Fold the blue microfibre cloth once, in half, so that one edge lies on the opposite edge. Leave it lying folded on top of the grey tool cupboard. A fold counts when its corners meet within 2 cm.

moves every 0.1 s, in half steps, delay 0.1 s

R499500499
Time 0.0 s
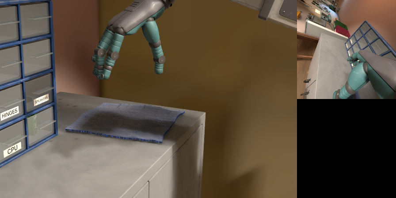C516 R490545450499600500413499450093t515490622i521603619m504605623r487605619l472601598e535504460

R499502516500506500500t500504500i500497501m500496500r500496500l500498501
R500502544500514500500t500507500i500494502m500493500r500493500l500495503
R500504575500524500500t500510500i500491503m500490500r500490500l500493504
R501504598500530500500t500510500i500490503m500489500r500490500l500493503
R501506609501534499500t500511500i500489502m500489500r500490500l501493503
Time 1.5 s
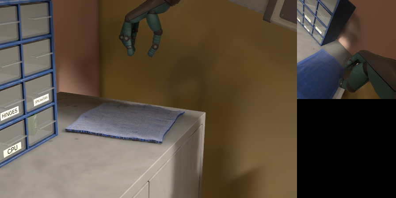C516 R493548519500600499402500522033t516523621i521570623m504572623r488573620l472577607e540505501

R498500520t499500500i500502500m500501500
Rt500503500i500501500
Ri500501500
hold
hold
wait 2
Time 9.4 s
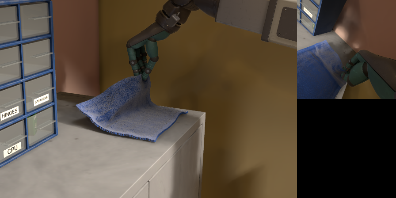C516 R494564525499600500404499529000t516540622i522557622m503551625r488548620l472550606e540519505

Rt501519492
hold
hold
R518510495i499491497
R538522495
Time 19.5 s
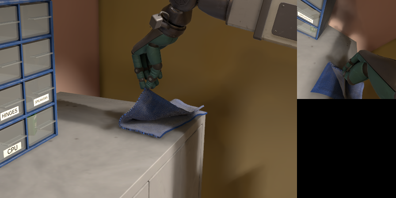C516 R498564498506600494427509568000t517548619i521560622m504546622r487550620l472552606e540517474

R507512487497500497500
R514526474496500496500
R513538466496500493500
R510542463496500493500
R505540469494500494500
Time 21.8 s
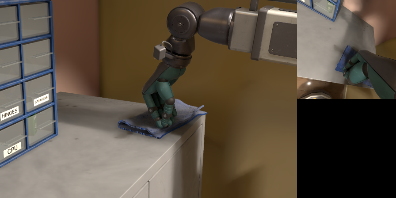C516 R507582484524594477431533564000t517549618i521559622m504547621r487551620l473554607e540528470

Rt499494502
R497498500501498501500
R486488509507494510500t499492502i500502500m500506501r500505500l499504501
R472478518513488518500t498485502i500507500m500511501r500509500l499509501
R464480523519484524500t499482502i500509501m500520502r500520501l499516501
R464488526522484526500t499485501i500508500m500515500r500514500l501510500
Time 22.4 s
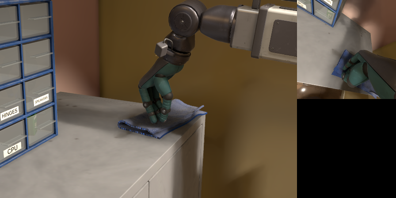C516 R503579487517597485425523562009t515536621i521564623m504557623r487558620l472560608e541527470

R467502523519486526500i500504500
R472512520516486524500m500503499r500502499l501505500
R481522515512492514500
R489526506
R494528500501500501500
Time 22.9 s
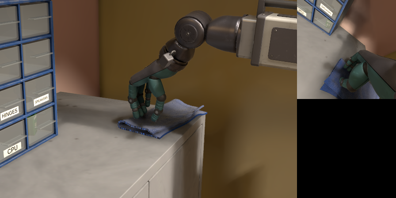C516 R496581493501600500416501555030t515525622i521570623m504570623r487570619l473572608e544532470

R499524499
R500516500
R499506499
R491504495500498500500
R484504490
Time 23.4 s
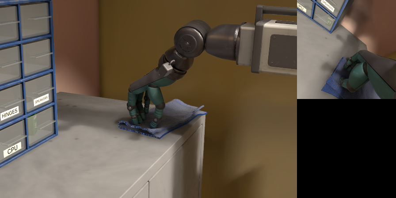C516 R496585493500600500416500555030t515525622i521570623m504570622r487570619l473572608e544536470

R480502489500496500500t501500500m500501501
R480502489
R480504489
R483504489500498500500
R487504493i500501501
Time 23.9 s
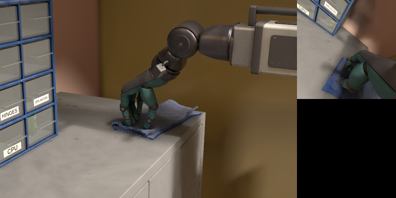C516 R491585491500600500415500553030t514525622i521569623m504569623r487570619l473572608e540536470

R493504496t502500501
Rm500502501
R497504497
Ri501502499
Rt501500500
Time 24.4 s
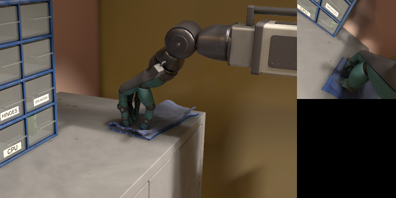C516 R490585490500600501415500552029t515525622i521569624m504570623r487570619l473572608e539536469

R494504497499498499500
R486504492499496499500
R476504488500494500500i500501500
R470504482500494500500m501502500
R467504482500494500500
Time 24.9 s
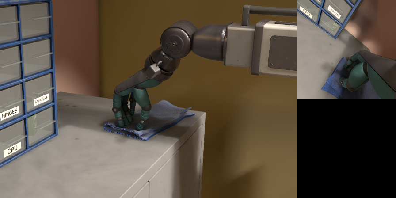C516 R487585489500600500413500550030t515525622i521570622m504570623r487570619l473572608e537536469

R467504482500494500500
R467504482500494500500
R467504482499494501500t501499500
R471500484499494501500i500500501m500502501
R481486488m499502501
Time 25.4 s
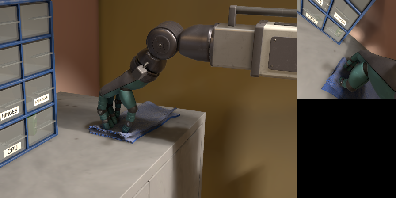C516 R479585485500600500411500545030t515525622i521571623m505570623r487570619l473572608e530536467

R491470495t501497500i500503501m499505501r500503500l500503500
R498456496t500495500i500504500m499505500r500504500l500504500
R504452493t499497500m500502500
R514444483i500501499m500500499
R522440474
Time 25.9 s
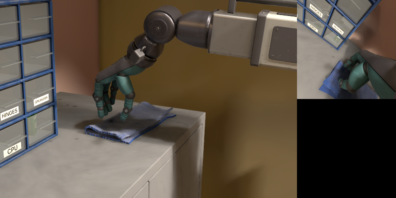C516 R479575483500600500410500545039t515521622i521574623m504575623r487574619l473576607e529529466

R523446473
R518460478
R510478487
hold
hold
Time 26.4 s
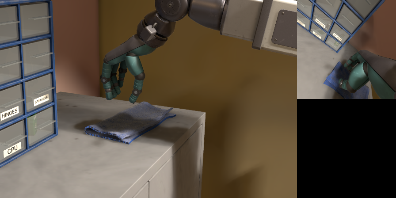C516 R484565478499600500410499545038t515521622i521574623m504574623r487574619l473576607e534520462

R497500497
hold
hold
R501524496500508500500
R504550496500516500500
R506562494500518497500
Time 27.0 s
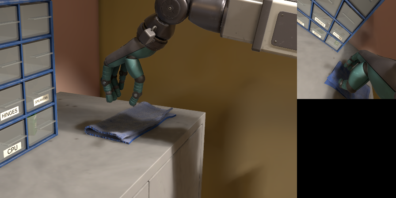C516 R484568477499600500412500548038t515521622i521574623m504574623r487574619l473576607e534521461

R504560493501516499500
R503550494500512500500
R501540496
R499532499
R499528499
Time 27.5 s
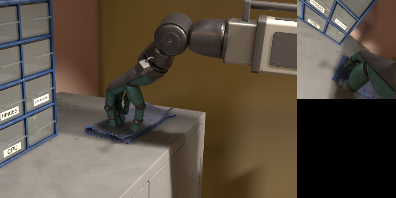C516 R485581476500600500417500557038t515521622i521574623m504574623r487574619l473576607e534532458

R499518499
R499510499
hold
hold
Rt500502500m500499500r500498500l500498500
Rt500506500i500497500m500496500r500495500l500495500
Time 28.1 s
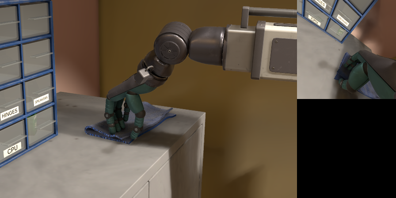C516 R485584477500600500417500556038t515521622i521574623m504574623r487574619l473576607e534536458

hold
Rt500505500i500497500m500496500r500495500l500494500
Rt500504500i500497500m500496500r500495500l500493500
Rt500504500m500496500r500495500
Rt500504500i500497500m500495500r500495500l500494500
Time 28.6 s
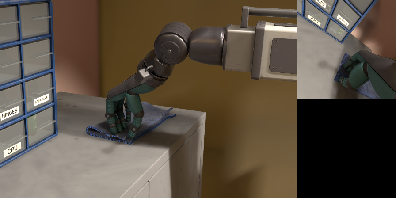C516 R485584477500600500417500556026t515528622i521570623m504569623r487566619l472567608e534535458

Rt500504500i500497500m500495500r500495500
Rt500505500m500495500r500495500l500496500
Rt500505500i500497500m500495500r500495500l500497500
Rt500504500i500497500m500495500r500495500l500497500
Rt500504500m500495500r500495500l500497500
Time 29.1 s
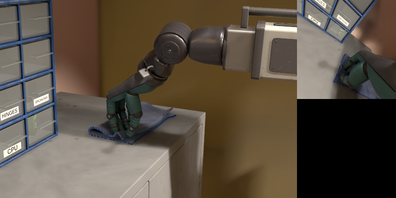C516 R485584477500600500417500556014t515535622i521565623m504562623r487559619l472560608e534535458

Rt500505500i500497500m500494500r500495500l500497500
Rt500505500m500494500r500495500l500496500
Rt500505500i500497500m500494500r500495500l500496499
Rt500506499i500496499m500493499r500495500l500495499
Rt500507499i500496499m500493499r500496500l500496499
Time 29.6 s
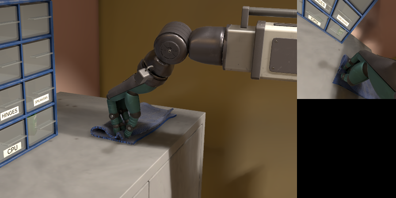C516 R485584477500600500417500556005t515539623i521561623m504556624r487551620l472554607e534535458

Rt500508499i500498500m501492499l501500500
Rt500504498m501497498l500499500
Rm501498498l500498500
Ri500497500
Ri500495499
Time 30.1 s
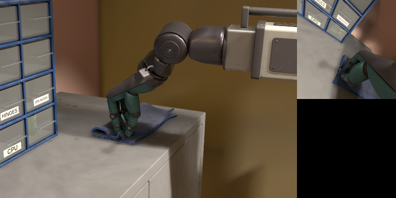C516 R485584477500600500417500556004t515539623i521559622m504554624r487548620l472551606e534535458

Rt500504499
Rt500504499i500495499
Ri500495499
hold
Ri500495498
hold
Ri499496499
Ri499504501
